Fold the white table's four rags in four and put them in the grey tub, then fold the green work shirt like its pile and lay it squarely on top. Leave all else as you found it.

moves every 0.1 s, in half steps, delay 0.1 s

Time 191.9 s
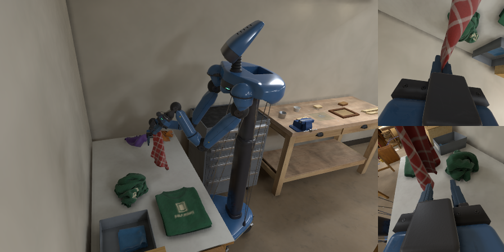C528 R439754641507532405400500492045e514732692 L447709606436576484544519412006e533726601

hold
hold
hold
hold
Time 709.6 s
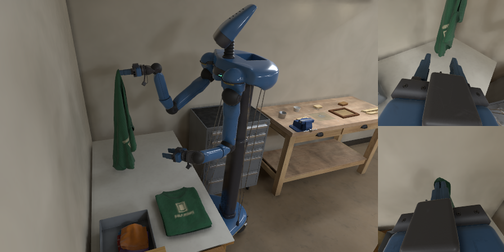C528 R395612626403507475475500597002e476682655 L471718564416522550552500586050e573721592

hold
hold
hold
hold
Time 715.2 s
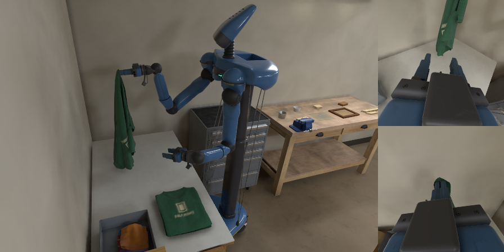C528 R395612626403507475475500597002e476682655 L471718564416522550552500586050e573721592

hold
hold
hold
hold
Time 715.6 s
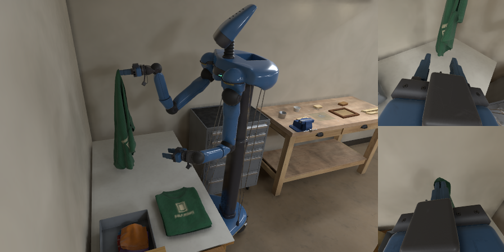C528 R395612626403507475475500597002e476682655 L471718564416522550552500586050e573721592

hold
hold
hold
hold
L473520496497504497500
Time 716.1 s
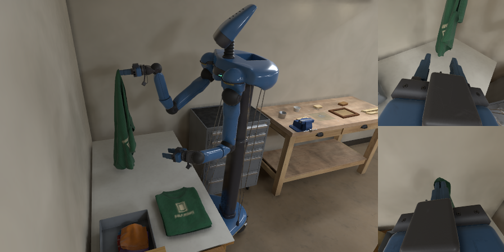C528 R395612626403507475475500597002e476682655 L471718564416522550552500586050e573721592

L445542492497508495500
L437548492495510493500
L438550494495508493500
L440548498495508493500
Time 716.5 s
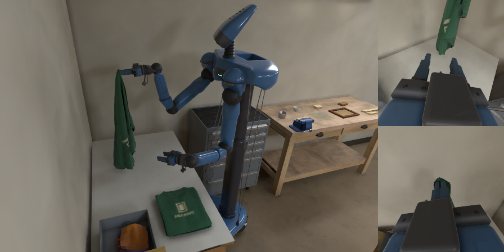C528 R395612627403507475475500597002e476682655 L462725563420526554556500583050e567721585

L445546502495508493500
L448546504495508493500
L448546507495508493500
L448546507493508492500
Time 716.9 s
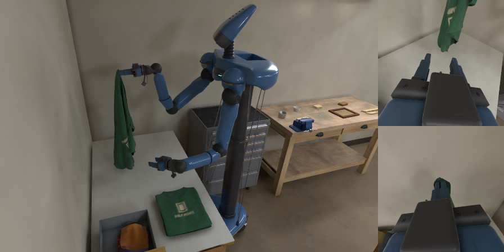C528 R395612626403507475475500597002e476682655 L449736563425531558561500579050e556720577

L448546510495510493500
L449544518497518497500
L453544526498526499500
L454542535498530499500
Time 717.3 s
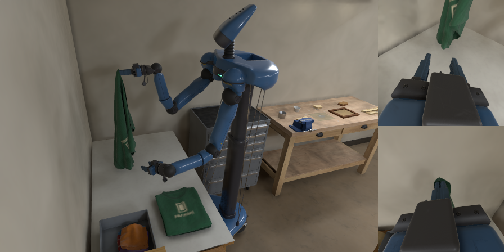C528 R395612626403507475475500597002e476682655 L437747566432536565569500572050e544716571

L459538538498528499500
L477522525498518499500
L495506509
hold
